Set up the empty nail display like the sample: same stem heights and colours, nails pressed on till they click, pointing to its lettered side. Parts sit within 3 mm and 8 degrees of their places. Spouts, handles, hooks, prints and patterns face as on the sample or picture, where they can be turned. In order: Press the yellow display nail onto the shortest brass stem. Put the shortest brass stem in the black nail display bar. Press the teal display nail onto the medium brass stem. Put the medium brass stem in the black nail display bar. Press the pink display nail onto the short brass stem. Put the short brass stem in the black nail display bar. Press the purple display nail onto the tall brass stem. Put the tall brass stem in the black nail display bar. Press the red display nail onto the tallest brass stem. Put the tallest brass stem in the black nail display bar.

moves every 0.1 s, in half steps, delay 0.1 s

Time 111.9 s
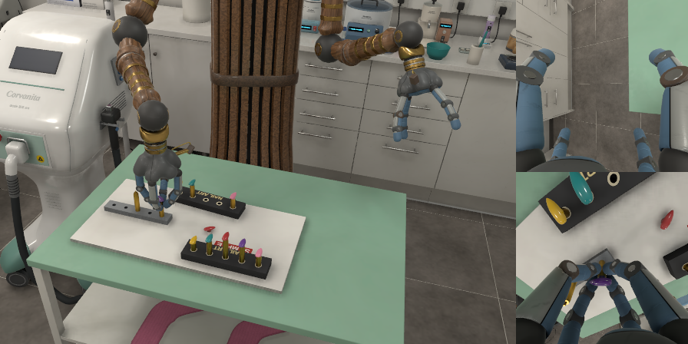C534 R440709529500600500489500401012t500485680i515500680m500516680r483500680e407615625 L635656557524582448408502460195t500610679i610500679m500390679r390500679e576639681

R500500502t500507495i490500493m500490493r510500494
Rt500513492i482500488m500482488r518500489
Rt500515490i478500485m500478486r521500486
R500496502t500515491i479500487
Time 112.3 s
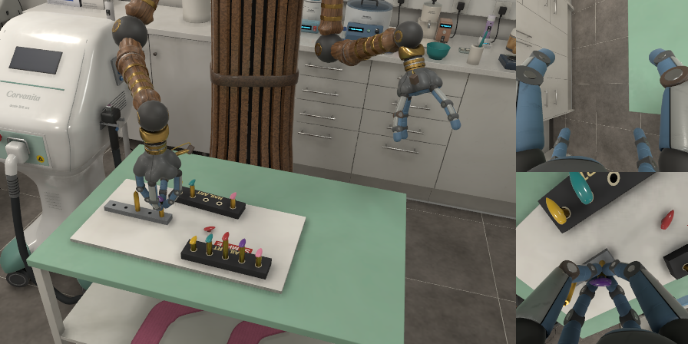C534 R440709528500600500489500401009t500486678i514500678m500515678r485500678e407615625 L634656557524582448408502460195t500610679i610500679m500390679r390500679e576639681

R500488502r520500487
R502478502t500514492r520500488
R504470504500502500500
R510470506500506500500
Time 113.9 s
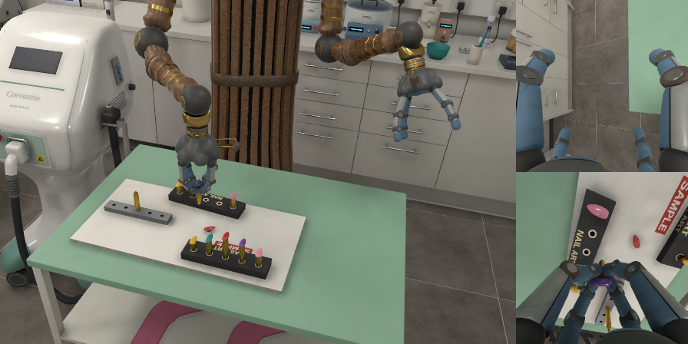C534 R470701539500600500424500435009t500487678i514500678m500515678r485500678e423626633 L635656557524582448408502460195t500610679i610500679m500390679r390500679e576639681

R552498523500536500500
R548498521500534500500
R538500516500526500500
R524500510498518500500
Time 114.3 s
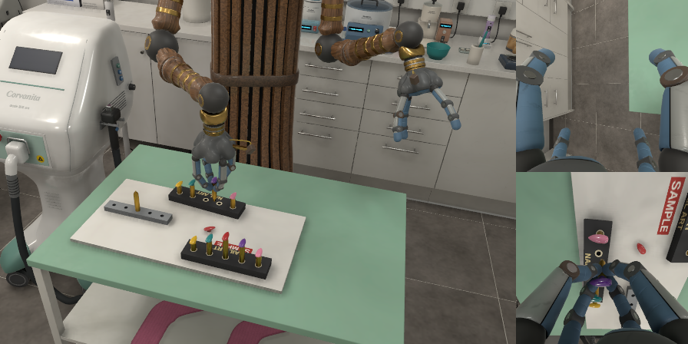C534 R480701543500600500410500456009t500487678i514500678m500515678r485500678e431629635 L635656557524582448408502460195t500610679i610500679m500390679r390500679e576639681

R512498506
R502498502500502500500
R498498502
hold
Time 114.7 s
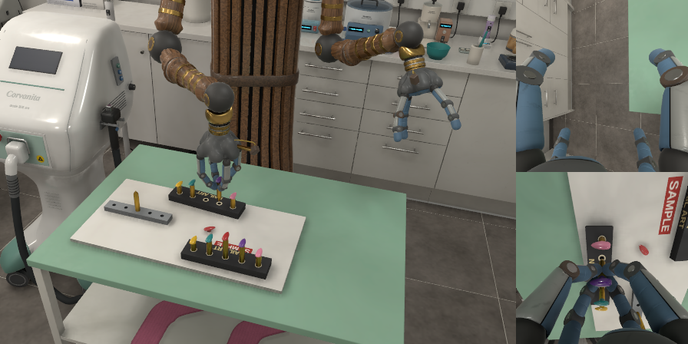C534 R482701544500600500409500460009t500487678i514500678m500515678r485500678e432629635 L635656557524582448408502460195t500610679i610500679m500390679r390500679e576639681

hold
hold
R500502502500504500500
R500506502500510500500
R500510504500514500500
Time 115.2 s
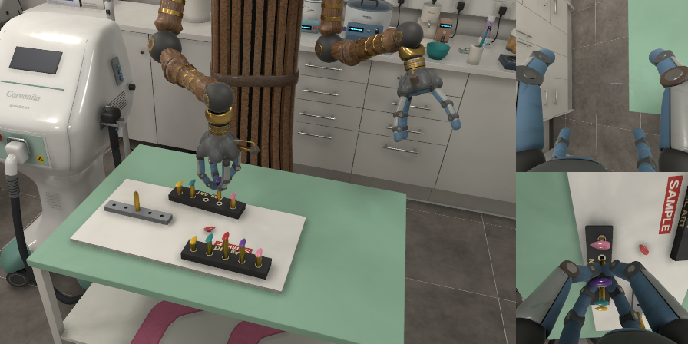C534 R482702544500600500408500462009t500487678i514500678m500515678r485500678e432629636 L635656557524582448408502460195t500610679i610500679m500390679r390500679e576639681

R502510504500510500500
R500510502e496498494
R498510502e494496492
R498510502
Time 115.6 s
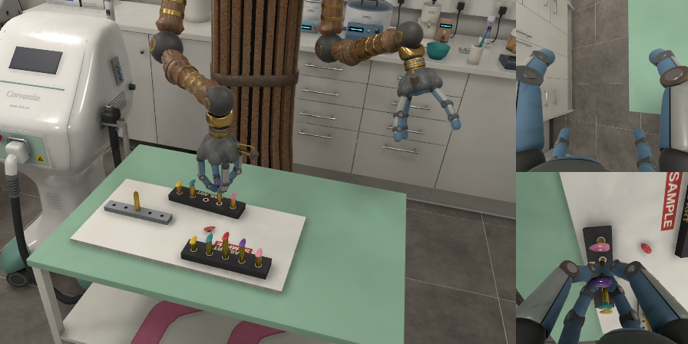C534 R482704544500600500406500467009t500487678i514500678m500515678r485500678e432629636 L635656557524582448408502460195t500610679i610500679m500390679r390500679e576639681

R500508502
R500508502
R500510502
R500510502
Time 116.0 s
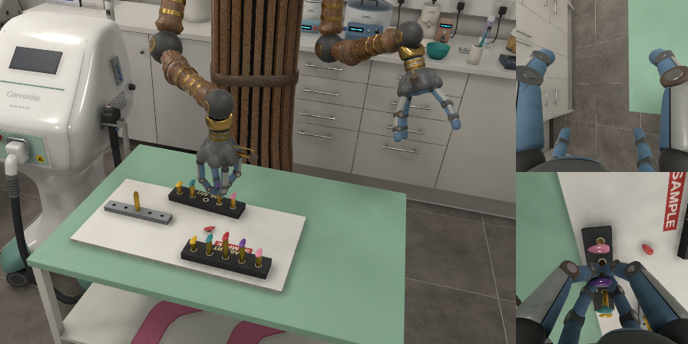C534 R482706544500600500406500467009t500487678i514500678m500515678r485500678e433629635 L635656557524582448408502460195t500610679i610500679m500390679r390500679e576639681

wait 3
Rt500507496i489500494m500489494r510500494
R500500502t500499500i499500500m500499500r501500500
Ri501500500m500501500r499500500
Rt500499500i502500500m500502500r499500500
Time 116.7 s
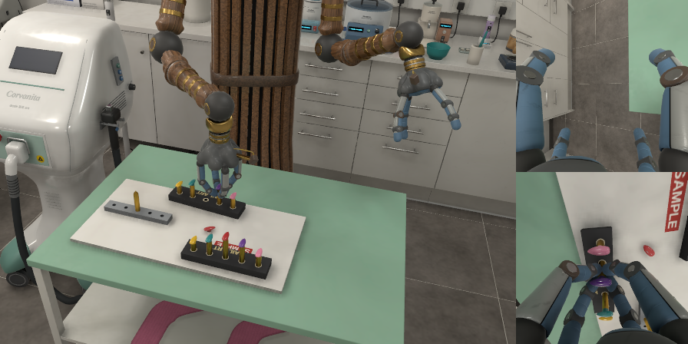C534 R482707544500600500406500467011t500485679i515500679m500516679r484500679e433629635 L635656557524582448408502460195t500610679i610500679m500390679r390500679e576639681

Rt500498499i502500499m500502499r498500499
Rt500497499i502500499m500502499r498500499
Rt500491500i509500500m500509500r491500500
R498498502m500508501
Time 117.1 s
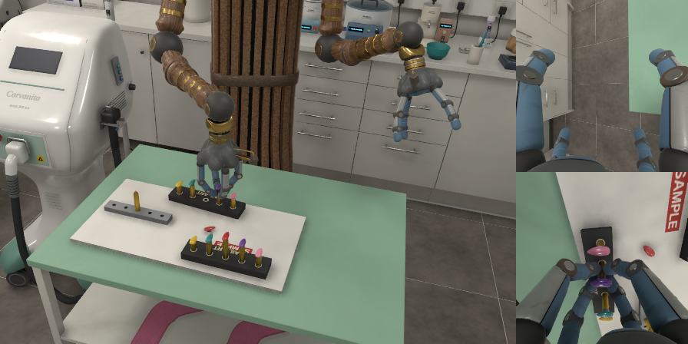C534 R482708544500600500406500467016t500482678i517500678m500518678r482500678e433629635 L635656557524582448408502460195t500610679i610500679m500390679r390500679e576639681

Rm500505501r495500501
Rr498500501
hold
R500496502
R500482502
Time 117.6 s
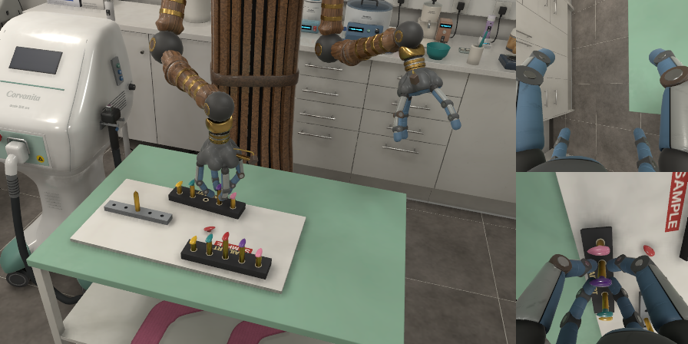C534 R482708544500600500406500467030t500475678i525500678m500525679r475500679e433629635 L635656557524582448408502460195t500610679i610500679m500390679r390500679e576639681

R498460500
R498446496500494500500
R496442488500486500500e480484472
R492454478500478500500
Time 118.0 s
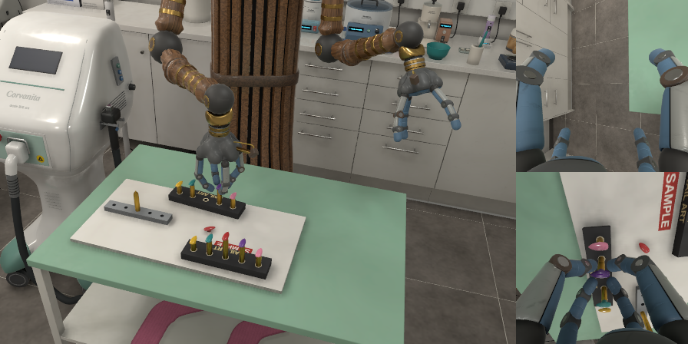C534 R482699543500600500407500464030t500475678i525500679m500525679r475500679e431628634 L635656557524582448408502460195t500610679i610500679m500390679r390500679e576639681

R490476468500472500500
R490498464500466500500
R490512464500464500500
R490522464500464500500
